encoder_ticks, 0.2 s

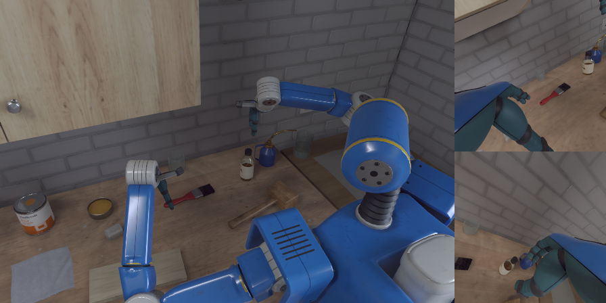R joints 102 35 -64 88 68 -106 95, 596 13 354, 2 6 -100, 90 -44 -1, 48, tips 15 16 124, 21 78 125, 4 81 125. L joints 11 70 22 115 83 -89 30, 484 380 264, -3 -31 -95, -100 -1 3, 96, tips 15 12 123, 21 -106 124, 4 -106 125. Torso joints 650. Base. Camera -274 547 995, 72 -36 -59, -43 -90 3
3209,2448,1322,3052,2825,846,3129,48,15,16,124,21,78,125,4,81,125,2171,2840,2303,3355,2989,1039,2389,96,15,12,123,21,-106,124,4,-106,125,650,0,0,2048

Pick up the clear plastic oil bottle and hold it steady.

3242,2443,1275,3039,2871,819,3247,45,15,14,124,21,79,125,4,79,125,2219,2793,2228,3345,2982,1084,2438,96,15,12,123,21,-106,124,4,-106,125,649,0,0,2048
